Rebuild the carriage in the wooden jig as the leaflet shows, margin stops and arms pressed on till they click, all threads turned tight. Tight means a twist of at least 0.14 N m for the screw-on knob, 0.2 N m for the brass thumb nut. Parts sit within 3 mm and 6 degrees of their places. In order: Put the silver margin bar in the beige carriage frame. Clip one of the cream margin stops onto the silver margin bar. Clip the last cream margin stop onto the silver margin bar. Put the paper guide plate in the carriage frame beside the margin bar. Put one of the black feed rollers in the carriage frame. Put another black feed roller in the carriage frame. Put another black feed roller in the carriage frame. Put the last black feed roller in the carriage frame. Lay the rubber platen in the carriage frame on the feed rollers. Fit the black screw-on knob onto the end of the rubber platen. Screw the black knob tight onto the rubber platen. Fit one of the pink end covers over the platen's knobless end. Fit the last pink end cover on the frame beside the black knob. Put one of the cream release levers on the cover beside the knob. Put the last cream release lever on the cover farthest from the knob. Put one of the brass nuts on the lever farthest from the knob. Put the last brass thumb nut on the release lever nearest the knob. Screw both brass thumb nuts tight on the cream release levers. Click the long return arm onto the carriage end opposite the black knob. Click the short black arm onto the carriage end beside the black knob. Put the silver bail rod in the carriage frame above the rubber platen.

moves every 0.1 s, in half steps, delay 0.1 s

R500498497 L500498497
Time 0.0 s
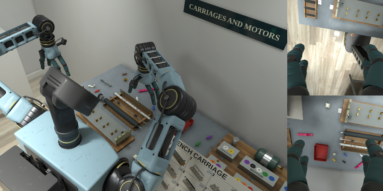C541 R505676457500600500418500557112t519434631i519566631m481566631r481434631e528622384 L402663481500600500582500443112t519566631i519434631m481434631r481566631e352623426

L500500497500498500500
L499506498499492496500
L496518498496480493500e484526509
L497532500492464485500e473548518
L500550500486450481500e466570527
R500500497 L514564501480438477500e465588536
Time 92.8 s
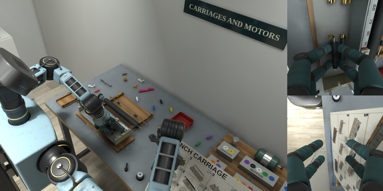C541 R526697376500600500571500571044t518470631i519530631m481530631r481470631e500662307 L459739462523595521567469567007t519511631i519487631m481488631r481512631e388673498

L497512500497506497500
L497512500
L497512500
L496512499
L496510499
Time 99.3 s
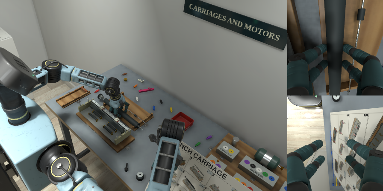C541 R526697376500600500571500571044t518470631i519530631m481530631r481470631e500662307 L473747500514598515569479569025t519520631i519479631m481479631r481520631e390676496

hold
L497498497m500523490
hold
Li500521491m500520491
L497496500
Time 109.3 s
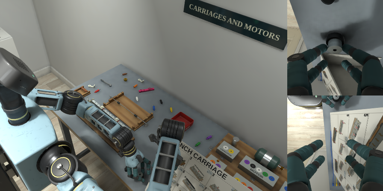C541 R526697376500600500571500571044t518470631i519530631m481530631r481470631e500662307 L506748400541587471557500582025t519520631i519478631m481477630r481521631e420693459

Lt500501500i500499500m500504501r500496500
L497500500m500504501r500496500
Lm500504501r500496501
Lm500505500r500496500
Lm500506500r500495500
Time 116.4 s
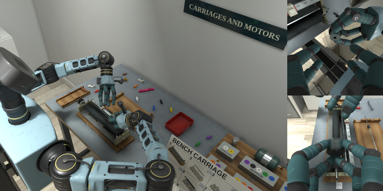C541 R473715452444563555570501571020t518483630i519519631m481505630r481495631e516666348 L461699467506565424542430442055t519535631i519464631m481466631r481534631e384681497

R573574433435500434500t500515494i500475489m500479487r500522487e498436547 L423540585515544479500e466476516
R569582440435500434500t500518493i500471487m500475484r500525484e494446567 L418552591516552477500e463464517
R551590456449500448500t500520491i500468484m500472481r500528481e494474570 L418556591516558477500e469454516
R530586476468500463500t500522490i500465481m500470478r500531478 L419556589515562476500e479452514
R513562487t500525488i500463478m500467475r500533475 L421556588513564477500e482458509
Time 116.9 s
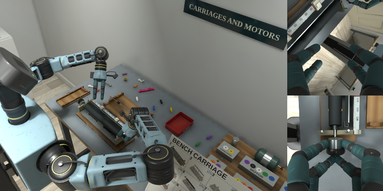C541 R488734439479596519570501571019t518483630i519519631m481505630r481495630e515656358 L445707486492573432507432427054t519535631i519464631m481465631r481535631e376674501

R502532494492500491500 L421556588511566478500e488464506
R498510496t500519491i500470484m500473482r500527481 L418556588509566479500e493472505
Rt500513495i500478491m500481489r500519489 L418556588507564482500e497482503
Rt500511496i500482492m500484491r500516491 L421558588505560484500e499498502
L425562583504554488500
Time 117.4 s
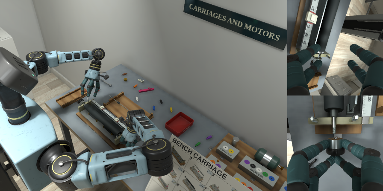C541 R489740438485598514570500571020t518483630i519519631m481505630r481495630e515657361 L427719506475579444463439430054t519535631i519464631m481465631r481535631e372668502

L438566566502544491500
L455566546502532494500
L475548524
hold
L497506500503504500500
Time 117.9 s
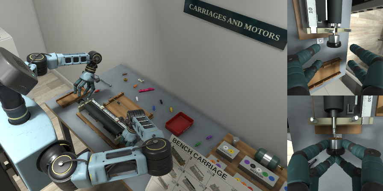C541 R489740438485598514570500571020t518483630i519519631m481505630r481495630e515657361 L417731518467581452443442442054t519535631i519464631m481465631r481535631e372672502

hold
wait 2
L498500499
hold
R503500497
hold
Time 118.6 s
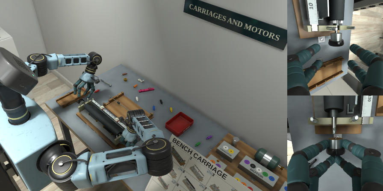C541 R489740438485598514570500571020t518483630i519519631m481505630r481495630e515657361 L417732518466582453442443442054t519535631i519464631m481465631r481535631e372672502

hold
R500498497
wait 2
R496498499
R493496499501500498500
R489492501500500497500
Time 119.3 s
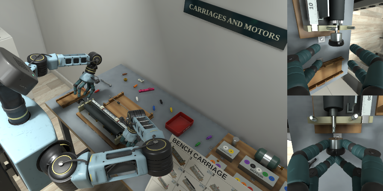C541 R489740438485598514570500571020t518483630i519519631m481505630r481495630e515657361 L417732518466582453442443442054t519535631i519464631m481465631r481535631e373672502

R489492501
R492494501
R493498502
R493498505
R492498506
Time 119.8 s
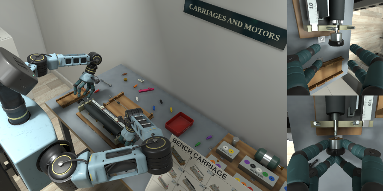C541 R487739438486598514570500571020t518483630i519519631m481505630r481495630e514656362 L417732518466582453442443442054t519535631i519464631m481465631r481535631e373672502

R491498508
R489498507
R488500508
R491500505
hold
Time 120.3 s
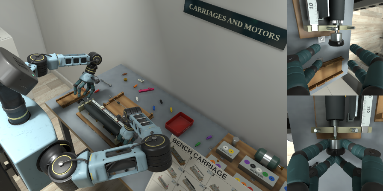C541 R485739441486598514570500571020t518483630i519519631m481505630r481495630e514656365 L417732518466582453442443442054t519535631i519464631m481465631r481535631e373672502

R497498500t500512496i500479492m500482490r500518490
Rt500515494i500475489m500479487r500522487
Rt500517493i500472487m500475485r500525484
Rt500520491i500468484m500472481r500528481
Rt500516493i500474488m500477486r500523486 L497502495t500494500i500506500m500506500r500494500
R498498499497500497500t500505498i500491497m500492496r500508496 L489516486500498500500t500488500i500512500m500512500r500488500
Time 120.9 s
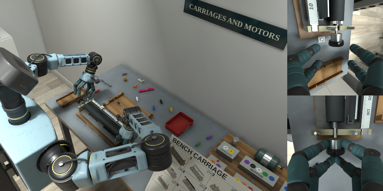C541 R485739441486598514570500571019t518483630i519518631m481505630r481495630e514656365 L417732518466582454442443442052t519534631i519465631m481466631r481534631e372672502

R498498499495500493500t500499500i500501500m500501500r500499500 L482530475t500488500i500512500m500512500r500488500
R498498499494500492500 L479536472t500489500i500512500m500512500r500488500
R498498499492500491500 L482532478t500492501i500509500m500509500r500492500
R501498498492500491500 L489520486t500497500i500506499m500506499r500494499
R501498498492500491500 Lt500496498i500509497m500507497r500493497
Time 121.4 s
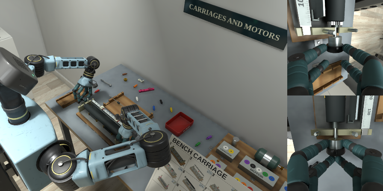C541 R485739441491599509570500571024t518481630i519521631m481507631r481493631e513655369 L414737514467582453442443441028t519521632i519477632m481481631r481519631e368674502

R500498497494500495500 L494510495t500494497i500511496m500507497r500493497
L494506495501500498500t500493498i500511497m500507498r500493498
R500500497496500502500t500502500i500498500 L494504495504500498500t500492498i500511497m500505498r500495498
R501500498492500506500 L494504495509500492500t500491498i500512497m500505498r500495498
R503500500480500518500 L492502494529500474500
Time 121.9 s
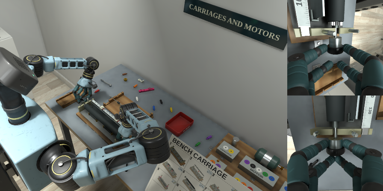C541 R486738441492600505570502571024t518481631i519521631m481507631r481493631e512654371 L414738514468583454442445440025t519520630i519479630m481490628r481510628e366674502

R504500501468500530500i500497499 L489502491549500455500t499491497i500514495m500504498r500496498
R505502504459500541500t500503499 L486502489566500438500
R503502505455500546500 L485504487571500432500
R505504507455500546500 L486506489574500429500
R506504505455500546500 L486508489574500429500
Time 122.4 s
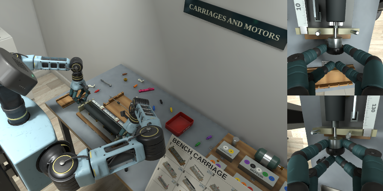C541 R486738441470593482566535567023t519481631i519521631m481507631r481493631e510660378 L413738513501599489430493428027t519521630i519478630m481493626r481507626e343670500

R506506505453500545500 L486510491574500429500
R505506504455500543500 L489510491568502432500
R502504504469500532500t499504498i500496499 L494508495548502451500
L497506497
hold
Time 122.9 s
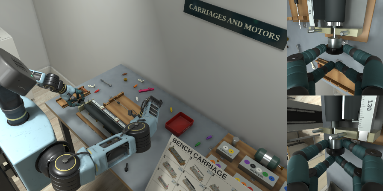C541 R486739442445572457551569551023t518481630i519521631m481507631r481493631e500674394 L412738512545583533442555440028t518521629i519477630m481493626r481507626e317666485

hold
Rt500504499i500496499 L502504501
hold
hold
Ri500495499
hold
R501500498
hold
Rt500505499
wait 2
Rt501495500i500505500m500516500r500484500
R501500498501500498500t501493500i500507500 L500504503500500503500
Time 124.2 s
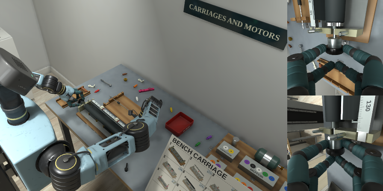C541 R486739442444571457550570551023t518481630i519520631m481507631r481492631e499675396 L412738512547582534443557441028t518521629i519477630m481493626r481507626e316666484

R501500498503500497500t501492500i500508500m500514500r500486500 L502504501499500504500
R500500497508500491500i500504500m500507500r500493500 L500502503494500508500
R498498496524500473500t500501500i500498500e543452450 L502502507478500524500t500491498i500518495m500501500r500499500
R496496492544500456500 L505502509462500541500
R496494489562500440500m500501500 L507502511446500557500
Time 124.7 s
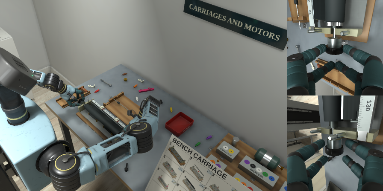C541 R487739441455582465558557558034t519475630i519525631m481523631r481477631e504668389 L412738512538589525438545436028t518521630i519477630m481493626r481507626e319667487

R493492489574500429500 L508502512436500566500e619516576
R489492491580500421500 L508504512429500571500
R486494491584498419500t499501500 L510506510428500573500
R483498489583496420500t499501500i500499500m500498500r500502500 L508510509427500574500
R480502489582496422500t500505499i500493498m500492498r500509498 L506512508427500574500
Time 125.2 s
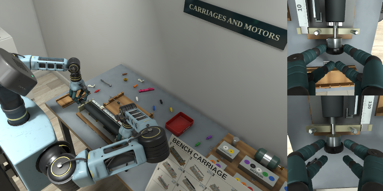C541 R487739440503599512570489570033t519474631i519524631m481524631r481476631e512653371 L413738513497598483431485429028t519521630i519477630m481493626r481507626e340669499

R479500494570496436500t500509498i500487496m500486496r500514496 L505510504439502562500
R483496499547498461500t500507498i500488497m500490497r500511497 L500508500463502539500
Rt500504499i500490498m500496499r500504499 Lt500489497i499516496
R493494499t500502499i500493498m500502500r500498500
R497496497501500498500t500504500i500494499m500501501r500499501
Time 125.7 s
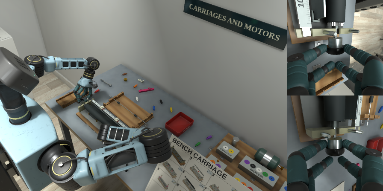C541 R485739440534582547558443558024t519479630i519519630m481513628r481488628e513653369 L414738514467582452442443442028t519522630i519478630m481493626r481507626e367674502

Rt500502500i500496499m500502501r500498501
Rt500502500m500500501r500500501
Rt500505499i500490497m500495499r500505499
R501500498t500504499i500492498m500497499r500503499 L495506496502500501500
R500500497499500502500i500493499m500498500
R500500497t500505499i500492498m500499500r500501500 L494504495503500500500
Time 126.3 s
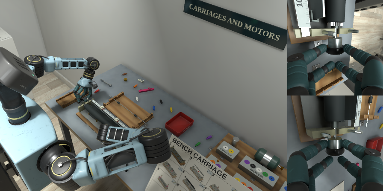C541 R485739440534581547557442558022t519480630i519519630m481512628r481489629e513653369 L414738514467582453442443442028t519522630i519478630m481493626r481507626e368674502

R500500497497500503500t500506499i500490497m500497500r500502500 L494504495504502498500
R501500498491500508500t500507499i500488496m500496499r500504499 L494504495508502494500
R506500499467502527500t500507498i500486495m500495498r500505498 L491504492527502476500
R510498503443502551500t500508498i500485495m500495498r500505498 L488502490549500455500
R512498507426502571500t500509497i500484494m500495498r500505498 L486502489566500438500
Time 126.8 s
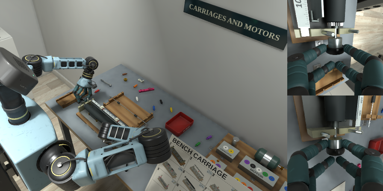C541 R485739440527588538562454564021t519481630i519519631m481508627r481493627e512649369 L414738514474588460438453437028t519522630i519478631m481493626r481507626e358672502

R512498510420502582500 L485504487573500430500
R514500511419502586500r500504498 L486506489573500430500
R512504510419502586500 L488508490573500430500
R510504510424500580500 L488510493566500435500
R508506509431500572500 L489510494561500441500
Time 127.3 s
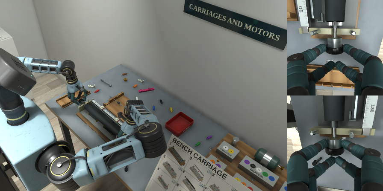C541 R486739441472594483567532567021t519480631i519518630m481507627r481494627e508660383 L412738512522597510432522430028t519521630i519477631m481493626r481507626e325668491

R505506507443500560500 L492510494549500452500
R502504501464502538500 L495508496531500468500
L498506499
hold
L502504501503500500500
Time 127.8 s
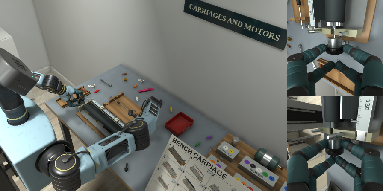C541 R486739442444571457550570551021t519480631i519517630m481507627r481494627e498673396 L412738512546582534443556441028t519521630i519477631m481493626r481507626e316666484

hold
hold
Rt500509497i501488496
Rt500504499i500495499m500499500r500501500 L500504503499500502500
R498498499503500497500t500499500i500501500m500501500r500499500 L500502503496500505500
R500498497508500491500t500497500i500503500m500503500r500497500 L502502504492500509500
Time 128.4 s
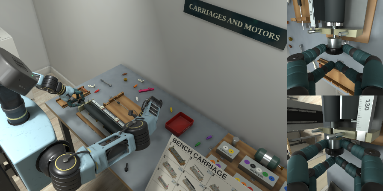C541 R486739442444571457550570551021t519480631i519518630m481507627r481494627e498673396 L412738511547582534443557441028t519520630i519476631m481493626r481507626e316666484

R498498496524500473500t500495500i500504500m500505500r500495500 L502502507480498525500
R498496493544500456500m500504500r500496500 L505502509463498539500
R495494491562500440500e563394397 L507502511447498555500
R492492491574500429500e550390391 L508502512437500565500e618516573
R489494491580500421500 L508504512429500571500e641514574
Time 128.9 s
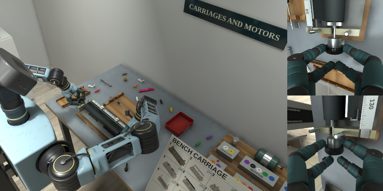C541 R487739441462589473563546563031t519475631i519523631m481512628r481489627e507663385 L412738512530594518435534433028t519520630i519476631m481493626r481507626e323667489

R486496489583498420500e517420419 L508506512427502574500e663516566
R485498487583496421500e510460444 L508508509427500574500
R482502488583496420500t500502499i500499499 L508512509427500574500
R478498495572498437500 L506510505439500562500
R482494500549498462500t500501500i500497499 L500508500463502539500
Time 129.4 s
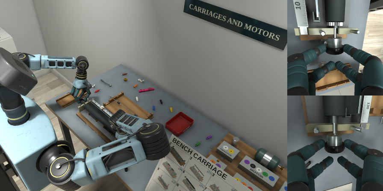C541 R487740439525591533563459565034t519475630i519524631m481512628r481489627e512649370 L414738514477590462437457436028t519522630i519477631m481493626r481507626e362673502

Rt500502500i500496499
L494504495
Rt500502500
Ri500499500 L495504496502500501500
Rt500503501i500502501m500504504r500495504
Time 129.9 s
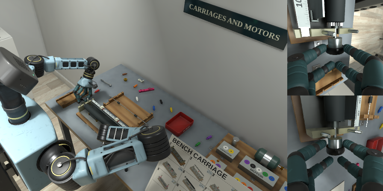C541 R485739440534582547558443558029t519477630i519522630m481512628r481489627e512651370 L414738514467582453442443442028t519521630i519477631m481493626r481507626e368674502

R498500499t500503501
Rt500504501m500503503
Rt500502500
R498500499499500502500t500503499i500495499m500496499r500504499 L495504496503500500500
R500500500497500503500t500504498i500492498m500493497r500507497 L494504495504500498500
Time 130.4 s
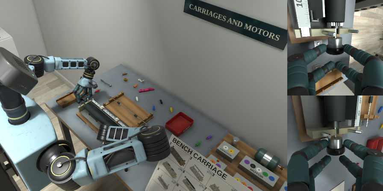C541 R485739440534582547558443558027t519480631i519523631m481516631r481484631e512651370 L414738514467582453442443442028t519522630i519477631m481493626r481507626e368674502

R501498498491500508500 L494504495509500492500
R506498499467500527500t500505498i500493498m500494498r500506498e503494484 L492504494527502476500
R509498502443502551500i500493499 L489502491549502455500
R512496507426502571500t500506499i500491498m500496499r500504499 L486502489566500438500
R511496512420502582500t499506498i500489497m500495498r500505498 L483504489573500430500
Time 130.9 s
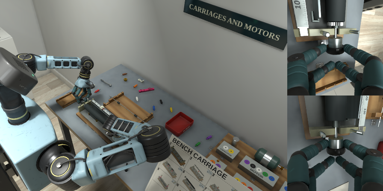C541 R486739440513596523568474569023t519482630i519521630m481508628r481492628e512649370 L413738513486595474433471432028t519522630i519477631m481493626r481507626e351671501

R513500513419502586500t499508498i500487496m500495498r500505498 L485506490574500429500
R511502512419502586500t499510497i500487496m500494497r500506497 L486508491573500430500
R510504510424500580500i500486496m500493497r500507497 L489508491566500435500
R508506509431500572500i500487496r500507497 L489510494559500440500
R505506507443500560500t500512497m500492497r500508497 L492508494548500451500
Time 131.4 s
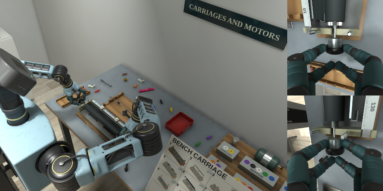C541 R486739441462588473562546563022t519481631i519519630m481506628r481494628e508661383 L412738512530593519435535433028t519521630i519477631m481493626r481507626e325668491

R500504503464502538500t500512496i500486495 L495506496531502468500
hold
hold
hold
hold
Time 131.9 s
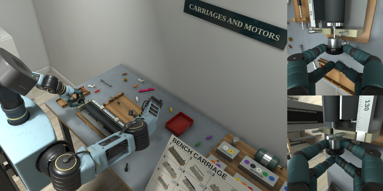C541 R486739442444571457550570551021t519482631i519519630m481506628r481494628e498674396 L412738512546582534442557441028t519521630i519477631m481493626r481507626e316666484

Rt500507498i500492498m500495498r500505498
R500500497501500498500t500501500i500499500m500499500r500501500
R500500497503500497500t500498500i500502500m500502500r500498500 L502502501499498504500
R500500497509500492500t500496500i500504500m500504500r500496500e516476487 L500502503494498508500
R498498496524500473500t500494500i500506500m500510501r500490501 L502502507478498524500
R498496493544500456500t500494500i500507500m500513502r500487502 L505502509461500541500
R495494491561500438500i500503500m500512502r500488502 L507500511446500557500
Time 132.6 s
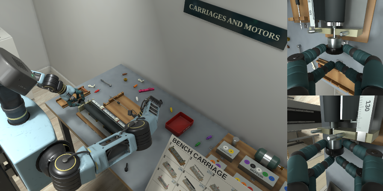C541 R486739442451579462556562556032t519476631i519524631m481512629r481487629e504666390 L412738512541587528439549437028t519521630i519476631m481493626r481507626e319667487

R492492491574500429500t500501500i500499500m500509501r500492501 L507502511437500565500e617514575
R489492491582500422500r500495501 L508504512430500570500
R483494489583498420500e519422417 L510506510428500573500
R482498488583496421500e511456442 L508508509427500574500
R480504489583496420500t500504499 L508510509427500574500
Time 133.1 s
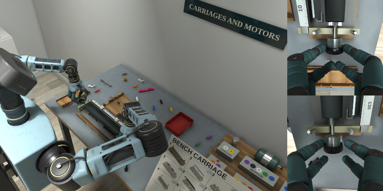C541 R487739440503599512570490570034t519474631i519524631m481523631r481477631e511648371 L413738513496599483431485429028t519521630i519476631m481493626r481507626e347670501

R480500496572496437500r500499500 L506510505439500562500
R482496500549498462500 L502508501463502539500
Rt499500500i500498500
Rt500499500 L494504495
L494504495500500503500
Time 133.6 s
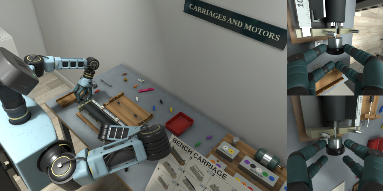C541 R485739440533582547558443558031t518477631i519524631m481523631r481476631e512651371 L414738514467582453442443442028t519522630i519477631m481493626r481507626e368674502

L494504495
hold
Rt500504500i500495500m500496500r500505500
R498498499
Rt500504500r500505500
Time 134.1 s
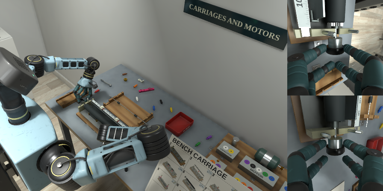C541 R485739440534581547558442558028t519478631i519522631m481522631r481478631e512651371 L414738514467581453443443442028t519522630i519477631m481493626r481507626e368674502

R498498499499500502500i500501500m500496500r500505500 L495504496503500500500
Rt500499500m500496500
R498498499497500503500t500502500i500495499m500498500r500503499 L495504496504502498500
R501500498491500508500t500505498i500489497m500494498r500507497 L494504495508502494500
R506500499467500527500t500505499i500491498m500496499r500505498e502492488 L492502494529502474500
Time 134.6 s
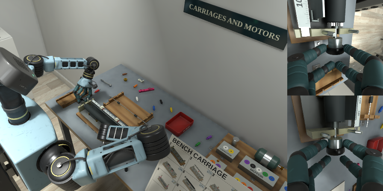C541 R485739440532583546559445559024t519480631i519520631m481516630r481485630e512650370 L414738514468583454441445441028t519522630i519477631m481493626r481507626e366673502

R509498502443500551500t500505499i500491498m500495499r500505499e500490490 L488502490549500452500
R511496506426502571500t500505499i500490497m500496499r500504499e499506507 L486500489566500438500
R512498510420502582500t499506498i500488496m500495498r500505498e495532535 L485502487571500432500
R511500512419502586500t499507498i500487496m500495498r500505498 L486506489573500430500
R511502512419502586500t499509497i500486495m500495497r500505497 L488508490571500429500
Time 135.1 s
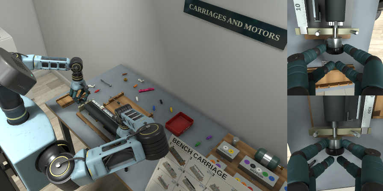C541 R486739441496600505570499571022t519480631i519518630m481510628r481491628e511650371 L413738513501599489430493429028t519521630i519477631m481493626r481507626e344669500

R508504509424500580500t500511497i500486496m500495498r500505498 L488508493567500434500
R506506508431500572500t500511496i500486495m500495498r500505498 L489508494561500441500
R503504505443500560500t500512496i500484494 L492508494550500451500
R500502503464500538500m500495498r500505498 L495506496531502468500
hold
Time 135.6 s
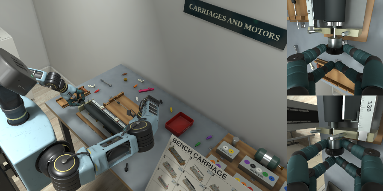C541 R486739442446573458551568552021t519481630i519518631m481507627r481494627e499673395 L412738512545583533442555440028t519521630i519477631m481493626r481507626e316666484

hold
R500498497499500502500
hold
hold
R498500499501500498500t500509497i500486495m500496498r500504498
Rt500504499i500494498m500498499r500502499
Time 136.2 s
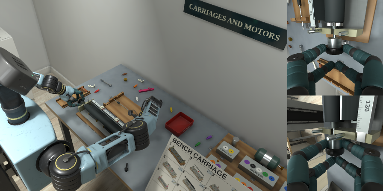C541 R486739442444571456550571551021t519481630i519518631m481507627r481495627e498674396 L412738512546582534442557441028t519521630i519477631m481493626r481507626e315666484

R498498499505500497500t500499500i500501500m500501500r500499500 L502502501497498503500
R500498497509500492500t500497500i500503500m500503500r500497500 L502502501494498508500
R500496497526500475500t500495500i500504500m500505500r500495500 L503502505478498524500
R498496493544500456500i500504500 L504500508462500541500
R495494491561500438500t500498500i500502500m500506501r500494501e565398395 L507500511446500557500
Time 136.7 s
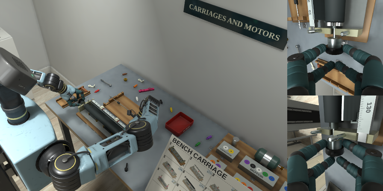C541 R486739442451579462555561556028t519477631i519522631m481511627r481491627e501671393 L412738512541587529439549437028t519521630i519476631m481493626r481507626e317666485

R492494488574500429500t500501500m500507502r500492502 L510500510437500565500
R490494490580500424500 L510502510430500570500
R488496490583500421500 L510506510426500571500e662520565
R486498489583498421500 L508508509425500573500e680522551
R482502488583496421500t500503499e504490480 L508510509427502574500e689526531
